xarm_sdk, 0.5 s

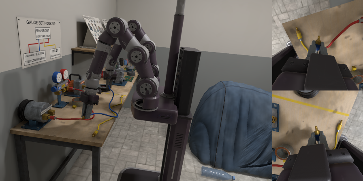R 376 -260 907, 12 -30 -95, -91 -41 1, 17. L 372 214 878, 10 22 -97, 90 -44 0, 17. Base. Camera 27 1092 1347, 9 -94 -32, -99 -13 8
right.set_servo_cartesian([376.5, -260.4, 907.0, 179.2, -18.6, -65.8])
right.set_gripper_position(151)
left.set_servo_cartesian([372.2, 214.2, 878.1, -179.8, -14.1, 64.1])
left.set_gripper_position(152)
base.move(0.0, 0.0, 0.0)

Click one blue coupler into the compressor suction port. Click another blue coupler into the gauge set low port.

right.set_servo_cartesian([426.5, -160.0, 920.1, 179.8, -17.8, -44.8])
right.set_gripper_position(0)
left.set_servo_cartesian([404.2, 206.6, 883.3, -180.1, -13.9, 43.9])
left.set_gripper_position(0)
base.move(0.0, -0.1, 0.0)
